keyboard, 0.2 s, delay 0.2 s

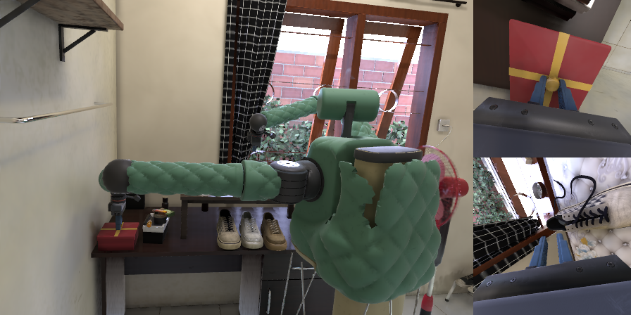R 112 275 1752, -1 71 71, 1 71 -71, 20. L -523 649 1482, 0 100 0, 16 0 -99, 24. Base. Camera 1457, 1 19 98, 100 -6 0

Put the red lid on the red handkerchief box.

L> f1 z32
